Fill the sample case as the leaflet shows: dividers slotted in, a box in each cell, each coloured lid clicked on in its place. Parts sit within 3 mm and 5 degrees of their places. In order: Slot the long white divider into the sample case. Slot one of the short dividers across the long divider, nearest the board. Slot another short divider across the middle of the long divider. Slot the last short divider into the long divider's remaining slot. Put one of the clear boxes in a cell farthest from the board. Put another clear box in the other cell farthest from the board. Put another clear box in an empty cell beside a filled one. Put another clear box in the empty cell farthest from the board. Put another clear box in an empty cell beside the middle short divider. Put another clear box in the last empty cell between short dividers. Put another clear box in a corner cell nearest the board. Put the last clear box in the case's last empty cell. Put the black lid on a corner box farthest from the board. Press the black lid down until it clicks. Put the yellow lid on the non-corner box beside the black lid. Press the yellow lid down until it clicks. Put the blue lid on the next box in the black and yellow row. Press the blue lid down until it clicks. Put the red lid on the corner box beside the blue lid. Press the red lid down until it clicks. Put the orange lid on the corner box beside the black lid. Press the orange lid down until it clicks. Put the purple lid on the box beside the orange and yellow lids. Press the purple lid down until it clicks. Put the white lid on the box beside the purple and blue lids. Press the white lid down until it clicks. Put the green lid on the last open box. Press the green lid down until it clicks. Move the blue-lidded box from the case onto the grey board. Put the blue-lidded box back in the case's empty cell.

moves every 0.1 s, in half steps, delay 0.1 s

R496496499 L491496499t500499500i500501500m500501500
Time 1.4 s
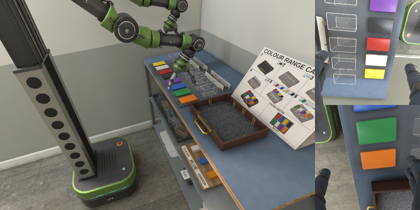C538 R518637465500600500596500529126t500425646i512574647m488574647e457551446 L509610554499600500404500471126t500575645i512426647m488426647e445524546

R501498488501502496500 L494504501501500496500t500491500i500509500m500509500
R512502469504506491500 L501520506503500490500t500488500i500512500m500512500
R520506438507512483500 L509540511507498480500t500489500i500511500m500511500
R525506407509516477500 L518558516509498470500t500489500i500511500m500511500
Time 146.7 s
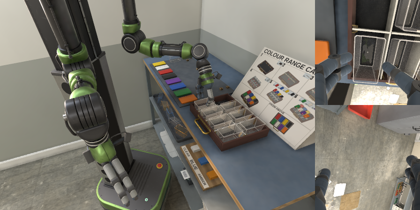C538 R462620311533583455550444434126t500425646i512574647m488574647e417574402 L544642436500600500532501405052t500534645i512466647m488466646e458578484

L479480625
L478490637t500501501
L477498641
L477500641
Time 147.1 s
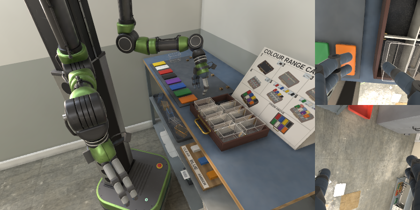C538 R462620311533583455550444434126t500425646i512574647m488574647e417574402 L541638455500600500532500405052t500535645i512466647m488466646e450577484

L476500643
L476500643
L476500643
L477500644
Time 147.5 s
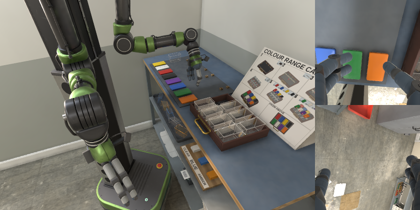C538 R462620311533583455550444434126t500425646i512574647m488574647e417574402 L537637478500600499532500405053t500536646i512466647m488466646e447576478

L477500644
L477500644
L477498644
L477498644506500502500
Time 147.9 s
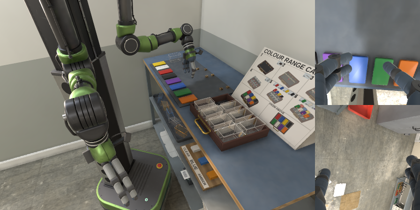C538 R462620311533583455550444434126t500425646i512574647m488574647e417574402 L533637502500600499532499405053t500536646i512466647m488466646e453577475

L477498644512500504500
L477500644520502507500
L477500641523502509500
L477500641525500510500
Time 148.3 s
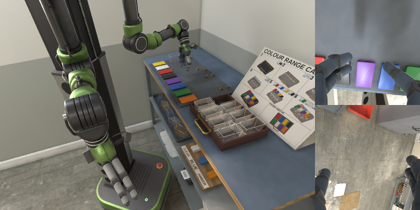C538 R462620311533583455550444434126t500425646i512574647m488574647e417574402 L529637526499600504532504405053t500536646i512466647m488466646e462578480

L479498642523500509500
L479498642518500506500
L477498644514500505500
L477498644
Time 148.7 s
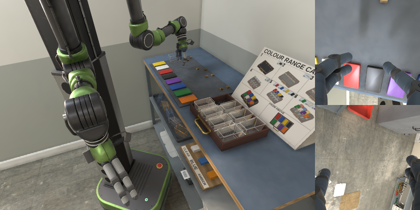C538 R462620311533583455550444434126t500425646i512574647m488574647e417574402 L525638550495599516531517407053t500536646i512466647m488466646e470577489

L477496644
L477496641501500498500
L475496640497500498500
L477498631488500496500
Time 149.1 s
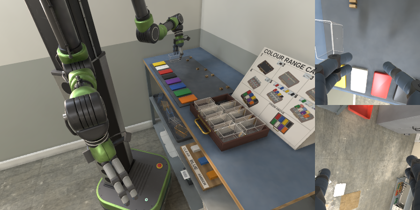C538 R462620312533583455550444434126t500425646i512574647m488574647e417574402 L521638574494598519531520407053t500536646i512466647m488466646e477574505

L479496621480500493500
L483496596474500491500
L485494568474500491500
L490494537480500493500
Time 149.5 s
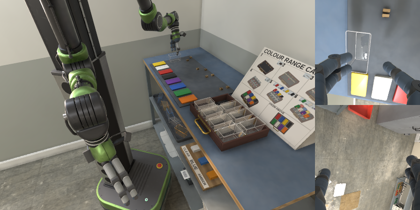C538 R462620312533583455550444434126t500425646i512574647m488574647e417574402 L518638595497600509532509406053t500536646i512466647m488466646e482564528

L494494515
L498496503
hold
hold
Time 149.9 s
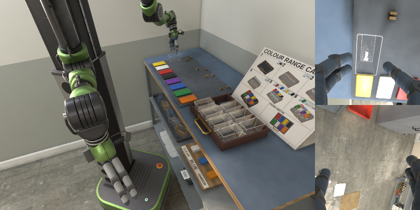C538 R462620312533583455550444434126t500425646i512574647m488574647e417574402 L517637600500600500532500405053t500536646i512466647m488466646e484557538

hold
hold
hold
L498498496
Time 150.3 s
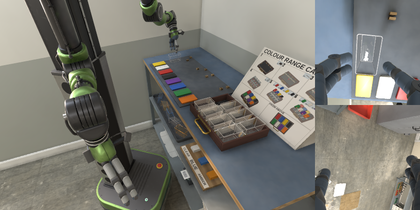C538 R462620312533583455550444434126t500425646i512574647m488574647e417574402 L517637600500600500532500405053t500536646i512466647m488466646e484556538

hold
hold
hold
hold
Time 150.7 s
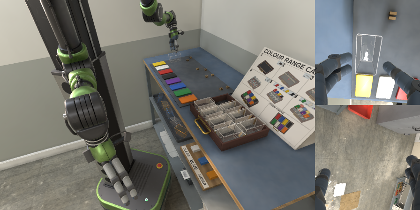C538 R462620312533583455550444434126t500425646i512574647m488574647e417574402 L517637599500600500532500405053t500536646i512466647m488466646e484557538

L498510499t500502500i500498500m500498500
L497522498
L498534496i500498500
L498540496
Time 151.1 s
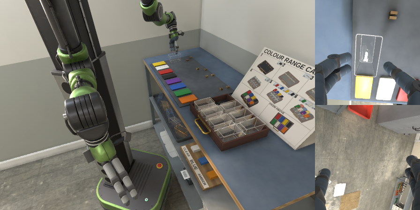C538 R462620312533583455550444434126t500425646i512574647m488574647e417574402 L517640599500600500532500405056t500537646i512465646m488464646e484556539

L500538497
L500530497
L498518499
hold
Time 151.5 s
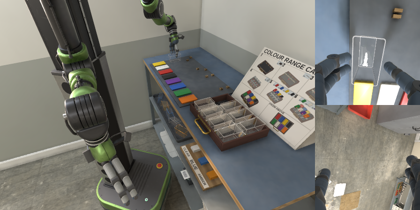C538 R462620312533583455550444434126t500425646i512574647m488574647e417574402 L517646599500600500532500405057t500537646i512464646m488464646e485553542

hold
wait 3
Lt500496500i500504500m500504500
Lt500495500i500505500m500505500
Lt500495500
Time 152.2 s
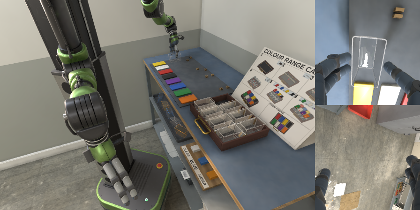C538 R462620312533583455550444434126t500425646i512574647m488574647e417574402 L517647599500600500532500405054t500536646i512465647m488465646e485552543

Lt500498499i500501500m500501500
Lt500494499i500504500m500504500
Lt500490498i500507499m500507499
L500496497t500489497i500509498m500509498
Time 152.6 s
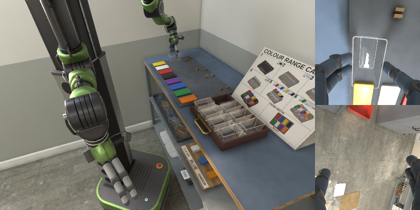C538 R462620312533583455550444434126t500425646i512574647m488574647e417574402 L517647599500600500532500405047t500532645i512468647m488468646e485552543

L500484497506502502500
L501468496512502504500t500490498i500509498m500509498
L504452481523500506500
L510442463529500508500i500509498
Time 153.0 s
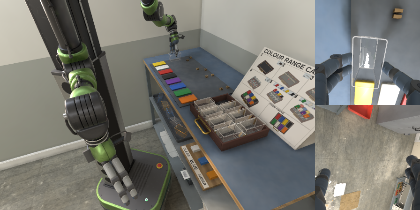C538 R462620312533583455550444434126t500425646i512574647m488574647e417574402 L517644599499600504531504405045t500531645i512469646m488469646e485555539

L519450430527500507500
L530464401520500507500
L536480378512500504500
L540490369
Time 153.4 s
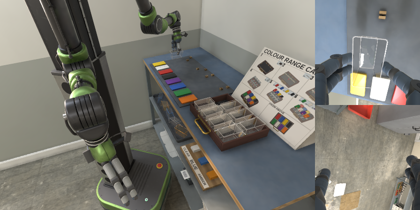C538 R462620311533583455550444434126t500425646i512574647m488574647e417574402 L521636588494598518531519407045t500531645i512469646m488469646e481568519

L540494366
L541494364
L541492364496500499500
L541492364492500497500
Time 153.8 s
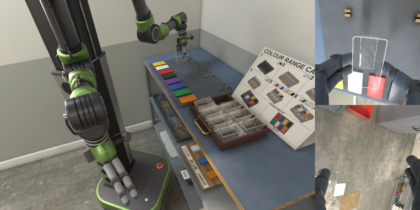C538 R462620312533583455550444434126t500425646i512574647m488574647e417574402 L528635565493598520531521407045t500531645i512469646m488469646e477575502

L542492367486500495500
L540494369482500494500
L540494369477500494500
L540494369474500491500
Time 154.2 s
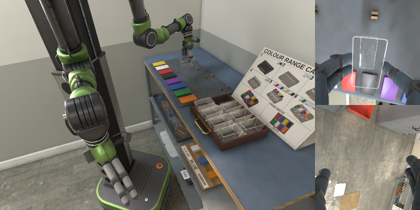C538 R462620311533583455550444434126t500425646i512574647m488574647e417574402 L536634543496599513531514406045t500531645i512469646m488469646e473577492

L540494369476500492500
L542494367
L542494367491500496500
L543494366
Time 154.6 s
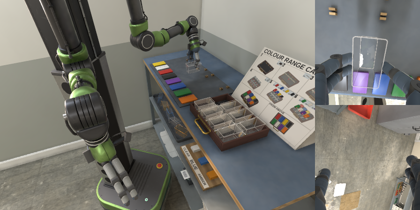C538 R462620312533583455550444434126t500425646i512574647m488574647e417574402 L544633521499600502531502405045t500531645i512469646m488469646e469578486

L543494366
L543494366
L542492367498500499500
L542492367
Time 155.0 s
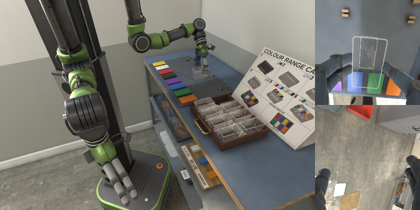C538 R462620311533583455550444434126t500425646i512574647m488574647e417574402 L551632498499600501531502405045t500531645i512469646m488469646e466578483

L543494366
L544494367
L544496367
L544500367
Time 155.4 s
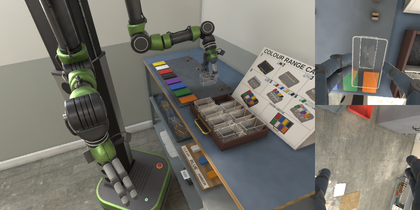C538 R462620311533583455550444434126t500425646i512574647m488574647e417574402 L559632476499600502531502405045t500531645i512469646m488469646e467578482

L544506367
L543512368
L537512384
L530512408
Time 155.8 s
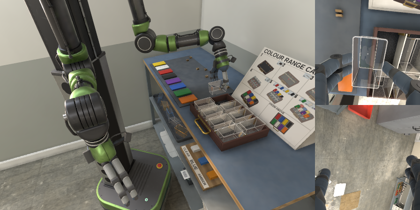C538 R462620311533583455550444434126t500425646i512574647m488574647e417574402 L566633453499600501531502405045t500531645i512469646m488469646e474577481

L520508438
hold
hold
hold
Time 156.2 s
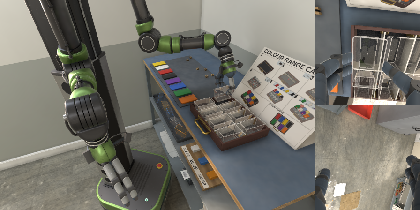C538 R462620311533583455550444434126t500425646i512574647m488574647e417574402 L569634443499600501531501405045t500531645i512469646m488469646e480576478

hold
hold
L500498500
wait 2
L500498503
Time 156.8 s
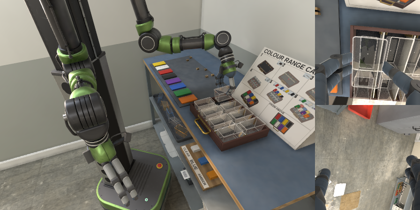C538 R462620311533583455550444434126t500425646i512574647m488574647e417574402 L570634443500600501531501405045t500531645i512469646m488469646e480576478

hold
hold
hold
L496514502
L496530502502500501500
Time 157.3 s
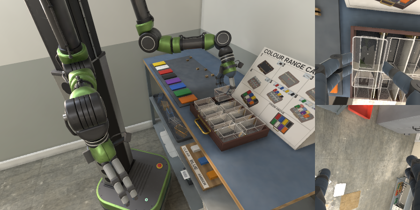C538 R462620311533583455550444434126t500425646i512574647m488574647e417574402 L570634443500600501531501405045t500531645i512469646m488469646e480576478

L493546503
L496552502
L497548500
L499538502
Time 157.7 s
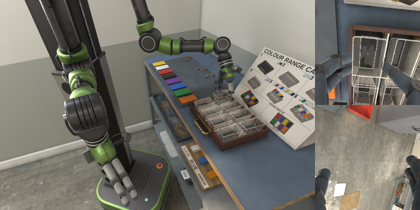C538 R462620311533583455550444434126t500425646i512574647m488574647e417574402 L569642444499600501531502405045t500531645i512469646m488469646e481576478

L497522500
hold
L497502500
hold
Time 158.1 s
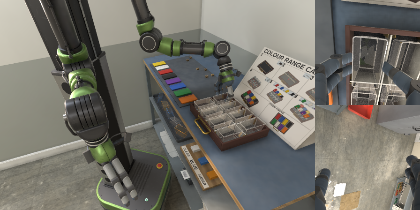C538 R462620311533583455550444434126t500425646i512574647m488574647e417574402 L570646444499600501531502405045t500531645i512469646m488469646e481576478

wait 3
L497500500
hold
hold
Lt500495499i500504499m500504499
Lt500499500i500500501m500500501
Lt500502500i500498500m500498500
Lt500503500i500498500m500497500
Lt500502500
Li500499500m500499500
L499486502
L498464503
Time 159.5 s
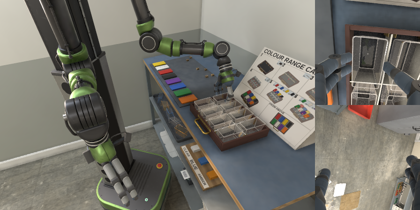C538 R462620311533583455550444434126t500425646i512574647m488574647e417574402 L569646444499600501531502405051t500534645i512467646m488466646e481576478

L485452521t500501500i500499500
L463456552
L439472582
L423488603502500501500
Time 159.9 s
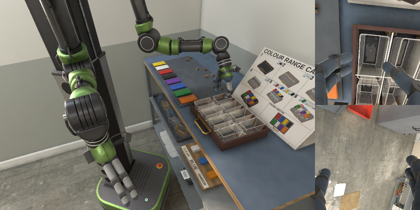C538 R462620311533583455550444434126t500425646i512574647m488574647e417574402 L567640447499600501531501405052t500535645i512466646m488466646e477577479

L416500612
L414506616m500499500
L414510616
L416510617504500501500
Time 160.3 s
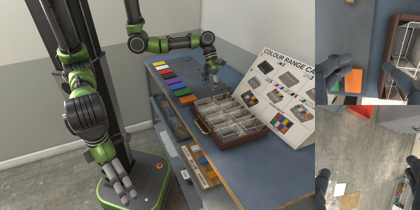C538 R462620312533583455550444434126t500425646i512574647m488574647e417574402 L554639465499600501531502405052t500535645i512466646m488466646e463578482

L416510617
L414512616
L414512616
L416512617503500502500
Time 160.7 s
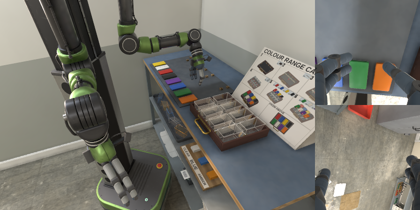C538 R462620311533583455550444434126t500425646i512574647m488574647e417574402 L540641484499600502531503405052t500535645i512466646m488465646e451577479

L416512617
L416512617
L416512617504500501500
L416512617
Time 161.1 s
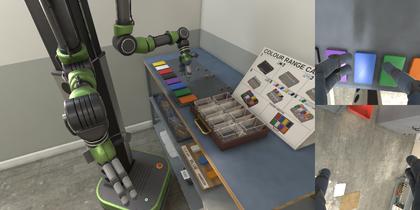C538 R462620311533583455550444434126t500425646i512574647m488574647e417574402 L525643504499600503531503405053t500535645i512466646m488465646e449576472

L416512617
L416512617503500502500
L424512605
L437510588
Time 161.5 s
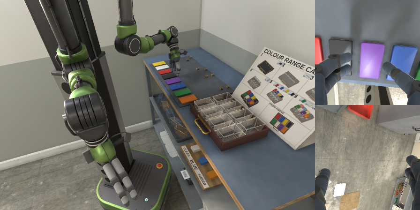C538 R462620311533583455550444434126t500425646i512574647m488574647e417574402 L511645523500600504531504405053t500535645i512466646m488465646e454577469

L457506560
L475502534503500502500
hold
hold
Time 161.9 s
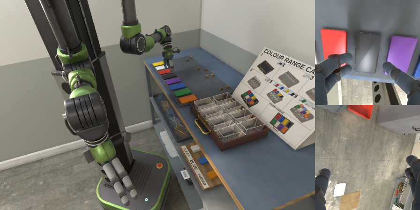C538 R462620312533583455550444434126t500425646i512574647m488574647e417574402 L503646534499600505532505405053t500535645i512466646m488465646e459577472

L499500502
hold
hold
hold
L500514500497500500500t500504500i500496500m500497500
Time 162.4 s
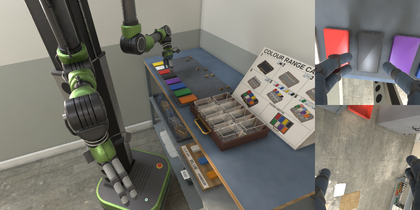C538 R462620311533583455550444434126t500425646i512574647m488574647e417574402 L502646535499600506531506405053t500535645i512466646m488465646e459577473

L500530500496500499500
L500544500492500497500
L499552502491500496500
L499548502
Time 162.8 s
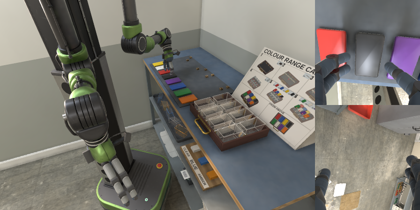C538 R462620311533583455550444434126t500425646i512574647m488574647e417574402 L503651535499600503531503405059t500538645i512463646m488463646e460578474

L500538500496500499500
L500522500
hold
hold
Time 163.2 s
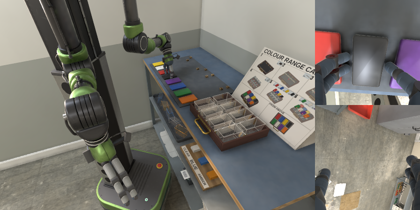C538 R462620312533583455550444434126t500425646i512574647m488574647e417574402 L503657535500600500532500405059t500539645i512463646m488463646e462578477

hold
Lm500499501
hold
Lt500495500i500505500m500505500
Lm500505500
hold
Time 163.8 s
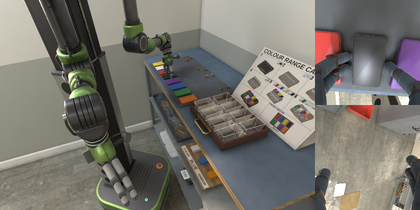C538 R462620311533583455550444434126t500425646i512574647m488574647e417574402 L503657535500600500532500405058t500538645i512463646m488463646e462578477

Lt500500501i500501500m500505500
Lt500501500i500499500
Lt500497500i500502500m500502500
Lt500492499i500506500m500504500
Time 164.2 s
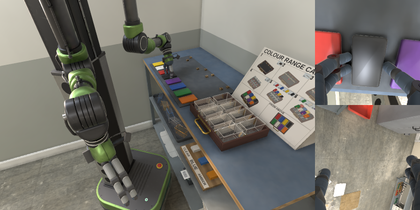C538 R462620311533583455550444434126t500425646i512574647m488574647e417574402 L503657535500600500531500405054t500536645i512465646m488465646e462578477

Lt500487498i500509499m500508499
L498494496502500501500i500509499m500509499
L498480496509500504500t500488497i500511498m500511498
L501458491512500504500
